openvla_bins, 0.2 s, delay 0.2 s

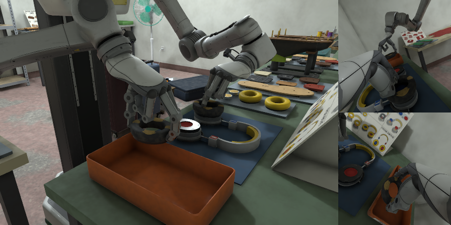R -36 28 500, 1 92 40, 84 21 -51, 82, tips 11 3 134, 26 101 136, 6 102 135, -11 47 60. L 101 -26 682, -47 86 18, 52 11 85, 0, tips 22 -48 87, 19 -50 134, 7 -47 81, -11 -44 71. Base. Camera 310, 0 -92 -39

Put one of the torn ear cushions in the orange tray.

121 149 127 128 127 128 165 128 128 128 128 128 128 128 128 128 128 128 128 128 128 128 128 128 128 0 128 128 128 128 128 128 128 128 128 128 128 128 128 128 128
